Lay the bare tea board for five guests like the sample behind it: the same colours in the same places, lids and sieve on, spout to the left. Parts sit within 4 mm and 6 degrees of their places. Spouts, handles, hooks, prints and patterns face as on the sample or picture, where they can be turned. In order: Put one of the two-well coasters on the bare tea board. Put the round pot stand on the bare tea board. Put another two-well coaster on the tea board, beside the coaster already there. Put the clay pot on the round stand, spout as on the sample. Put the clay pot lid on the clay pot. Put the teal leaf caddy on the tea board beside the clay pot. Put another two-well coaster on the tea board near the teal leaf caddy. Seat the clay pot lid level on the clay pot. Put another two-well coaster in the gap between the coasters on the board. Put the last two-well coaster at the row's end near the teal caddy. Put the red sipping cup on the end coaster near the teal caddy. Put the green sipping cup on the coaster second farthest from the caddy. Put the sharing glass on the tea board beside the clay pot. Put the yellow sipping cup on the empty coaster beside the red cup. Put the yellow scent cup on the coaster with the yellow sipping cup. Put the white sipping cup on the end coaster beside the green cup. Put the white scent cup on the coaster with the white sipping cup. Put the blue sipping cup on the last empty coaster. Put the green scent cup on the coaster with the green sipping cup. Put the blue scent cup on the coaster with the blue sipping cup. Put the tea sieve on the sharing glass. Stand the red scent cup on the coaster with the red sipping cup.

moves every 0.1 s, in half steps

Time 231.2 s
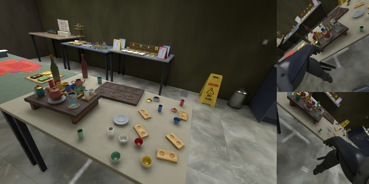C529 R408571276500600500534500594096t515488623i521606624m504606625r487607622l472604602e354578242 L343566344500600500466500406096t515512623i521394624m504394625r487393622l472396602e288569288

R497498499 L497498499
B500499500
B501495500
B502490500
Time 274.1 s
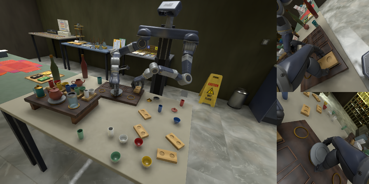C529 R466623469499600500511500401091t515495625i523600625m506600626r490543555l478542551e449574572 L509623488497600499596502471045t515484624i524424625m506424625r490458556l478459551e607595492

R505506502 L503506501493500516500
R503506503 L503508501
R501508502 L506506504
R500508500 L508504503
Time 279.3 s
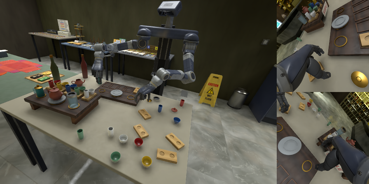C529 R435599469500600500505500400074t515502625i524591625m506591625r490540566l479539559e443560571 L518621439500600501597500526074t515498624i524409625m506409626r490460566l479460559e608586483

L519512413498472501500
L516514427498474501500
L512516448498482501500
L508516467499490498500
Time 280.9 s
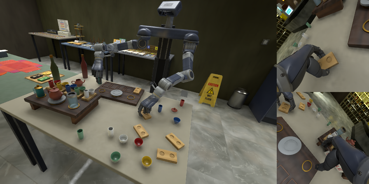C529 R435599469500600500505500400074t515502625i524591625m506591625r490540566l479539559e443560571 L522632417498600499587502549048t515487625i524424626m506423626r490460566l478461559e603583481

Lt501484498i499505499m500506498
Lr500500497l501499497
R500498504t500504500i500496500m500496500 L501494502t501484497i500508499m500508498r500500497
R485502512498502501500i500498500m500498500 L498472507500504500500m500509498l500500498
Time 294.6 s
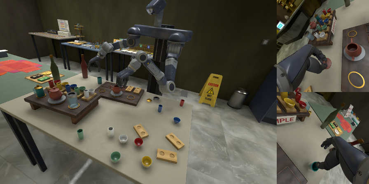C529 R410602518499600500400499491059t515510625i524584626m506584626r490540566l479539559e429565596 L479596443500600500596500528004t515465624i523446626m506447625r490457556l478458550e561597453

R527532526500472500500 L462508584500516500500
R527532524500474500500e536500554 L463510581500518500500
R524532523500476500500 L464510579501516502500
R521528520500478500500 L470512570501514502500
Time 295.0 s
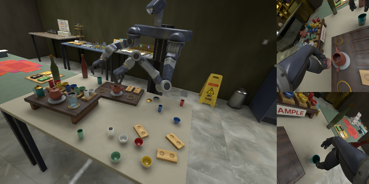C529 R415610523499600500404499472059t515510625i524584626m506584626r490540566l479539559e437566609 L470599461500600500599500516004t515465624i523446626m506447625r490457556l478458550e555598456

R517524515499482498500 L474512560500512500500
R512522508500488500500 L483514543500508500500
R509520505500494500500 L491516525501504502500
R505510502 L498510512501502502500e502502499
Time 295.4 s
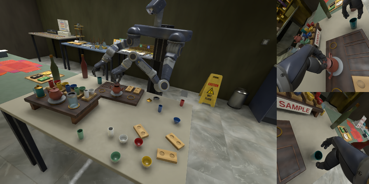C529 R417615525500600500407500464059t515510625i524584626m506584626r490540566l479539559e442567614 L466602469500600500599500511004t515465624i523446626m506447625r490457556l478458550e552598458

R503502501
hold
hold
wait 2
R501498502
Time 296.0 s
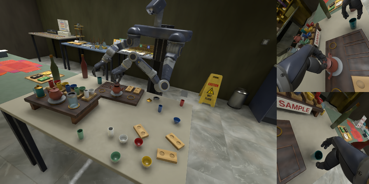C529 R417615525500600500407500464059t515510625i524584626m506584626r490540566l479539559e443567614 L466602469500600500599500511004t515465624i523446626m506447625r490457556l478458550e552598457

hold
hold
hold
R502522499t500509500i500493500m500491500 L503504501499500503500
R502544499t500512500i500489500m500488500 L501508502498500505500
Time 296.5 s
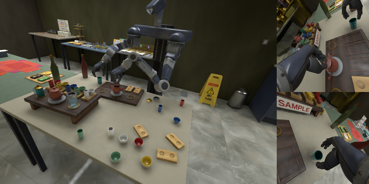C529 R417615525500600500407500464059t515510625i524584626m506584626r490540566l479539559e443568614 L466602469499600500599501511004t515465624i523446626m506447625r490457556l478458550e553599458

R502538499t500512500i500489500m500487500 L503510501
R503520501t500500499i500498499m500499499 L502510499
Rt500503499i499498499m500499499r500500499l500500499 L502512499
Rt501509498i499496499m500496498r500500497l500500497 L503512501
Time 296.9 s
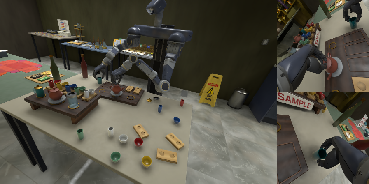C529 R417623525500600500407500464039t515519624i524574625m506573625r490540566l479539559e445571614 L466605469497600499599503511004t515465624i523446626m506447625r490457556l478458550e555600459

R502498499t501513498i499493499m500493499 L503508501t499491498m500503499
Rt501512498m500494499r500500497l501500497
Rt501513498i500493499m500493499r500500497
Rm500493498l501501498
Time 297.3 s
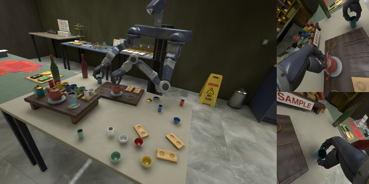C529 R417623525500600500407500464034t515522624i524572625m506571625r490540562l479539556e445571614 L466606469498600499599502511004t515465624i523446626m506447626r490457556l478458550e555601460

R503496501r500500497l500501498 Lt499494498i500504499
R502482499t501513497i499493499l500500498e490488497 Lt500498499i500501499m500501499
R503466497501496502500r500501497l500500498e484480498 Lt500501500i500499500m500499500
R510458483500488500500e480480493 L504498499t500502500i500497500m500498500
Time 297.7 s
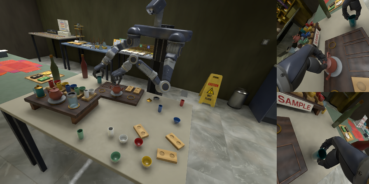C529 R417619525500600500407500463034t515522624i524571625m506571625r490540559l479540553e443568614 L466606469498600499599502511006t515466624i524446626m506446625r490457556l478458550e555601460

R515458468500480500500e473478485 L504494499t500503500i500497500m500497500
R517464457500474500500r500501499l500501499e466480475 L508478493499498498500t500504500i500496500m500496500
R521474449500472500500e465486471 L513466480501498497500t500511500i500487500m500486500r500502504l500502504
R524480446500474500500e464490463 L528478450501494497500t500518500i500481499m500475499l500501503
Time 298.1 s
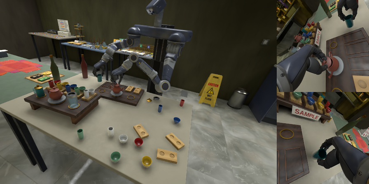C529 R420612516500600500415500447034t515522624i524571625m506571625r490541557l478541552e436564609 L467602467499600500599501512018t515472624i524439626m506439626r490457557l478459551e554599458

R524484446500474500500r500501499l500501499e467490459 L543498423501490497500t500523500i499474499m500475499r500502507l501502505
R525488443498474501500e469492459 L552512413502490499500t500522500i499477500m500478500r500500504l501501503
R525490443498474501500 L553516410500490500500t500512500i500486500m500488500r500500504
R523492444500474500500 L551520411500488500500l500500502
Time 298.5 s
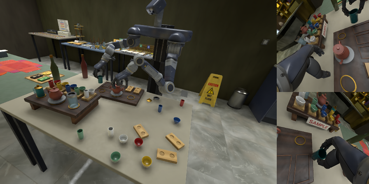C529 R425609503500600500428500431034t515522624i524571625m506571625r490542556l478542551e429562600 L477604449500600500598500519072t515497625i523410625m506410625r490459563l479461556e563601458

R521494444500474500500 L548520410500488500500r500500502
R523496444498472501500 L549520412500490500500r500500502l500500502
R524498446498474501500 L549520412499488498500
R524500447500476500500e480492450 L549520412498488501500r500501501l500500502
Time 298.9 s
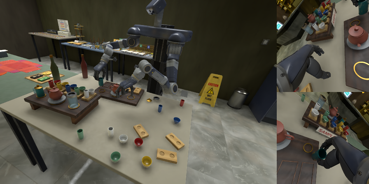C529 R430609491500600500443500418034t515522624i524571625m506571625r490542556l478542551e424562589 L488609429500600501596500528074t515498625i524409625m506409625r490459566l478461558e570603459

R521502451500476500500e482490455 L549520412498490501500
R518506459498480501500e489496466 L550522414500490500500l501500501
R515510466498484501500 L549522412500488500500
R509514479500488500500 L549522412498488501500
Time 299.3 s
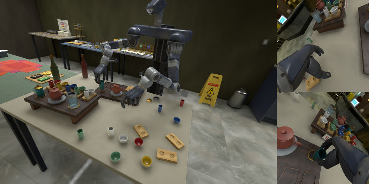C529 R433611481500600500457500410034t515522624i524571625m506571625r490542556l478542551e421561581 L498614409500600501593500536074t515498625i524409625m506409625r490460566l479461560e575602458

R505518491 L548524414498490501500e518486480
L548526414499488498500
R503502501 L547526417499488498500
L542526426498490501500
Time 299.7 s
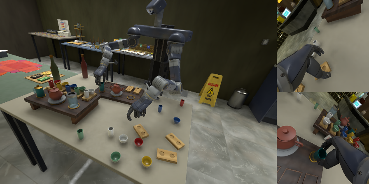C529 R434613479500600500459500409034t515522624i524571625m506571625r490542556l478542551e421562579 L509620389500600501590499544074t515498625i524409625m506409625r490460566l479461560e578599453

L536528439498492501500
L526528457498494501500
L516526474
L506514489
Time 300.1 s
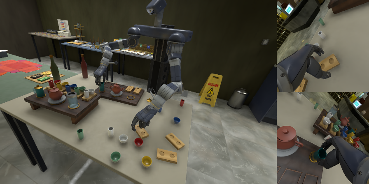C529 R434613479500600500459500409034t515522624i524571625m506571625r490542556l478542551e421562579 L515626379500600500588500548074t515498625i524409625m506409625r490460566l479461560e578597451

L502504499
hold
hold
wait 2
L499498503
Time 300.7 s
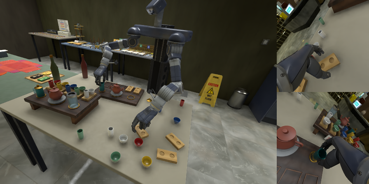C529 R434613479500600500459500409034t515522624i524571625m506571625r490542556l478542551e421562579 L515627378500600500588500548074t515498625i524409625m506409625r490460566l479461560e578597451

hold
L500498504
hold
hold
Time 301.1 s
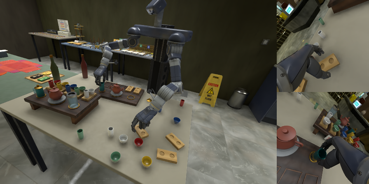C529 R434613479500600500459500409034t515522624i524571625m506571625r490542556l478542551e421562579 L514627379500600500588500548074t515498625i524409625m506409625r490460566l479461560e578597451

hold
R503502501498500501500 L503514501501498502500t500493500i500509500m500509500
R503504501 L503528501499498503500t500490500i500513500m500512500
R501508502 L503526501t500490500i500512500m500512500
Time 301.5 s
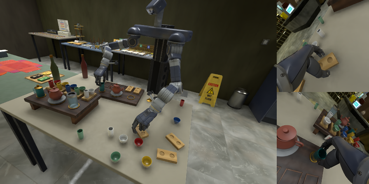C529 R434614479500600499459499409034t515522624i524571625m506571625r490542556l478542551e422563580 L514631379499600499587501548056t515490625i524420625m506418625r490460566l479461560e578598453

R501510502499500498500 L503516501t500490500m500511500
R501510502 Lt500491500i500505500m500505500
R501508502 Lt500502500i500501500m500499500
Lt501498499i500502499m500502499r500500499l500500499
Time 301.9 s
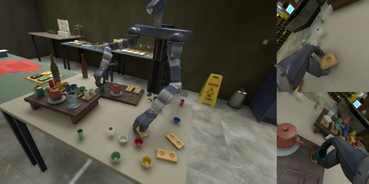C529 R434616479501600499459499409034t515522624i524571625m506571625r490542556l478542551e422564580 L515632379499600499587502549049t514487625i524423625m506423625r490460566l479461560e578599453

Lt501491499i499505500m500505499r500500497l500500497
R503498501 Lt501486498i499506499m500507498
Lm500506499r500500497l501500497
Rt500510498i499495499m500495499 Lt501485498i500508499m500508499r500500497
Rt500503500i500498500m500498500 Ll500500498
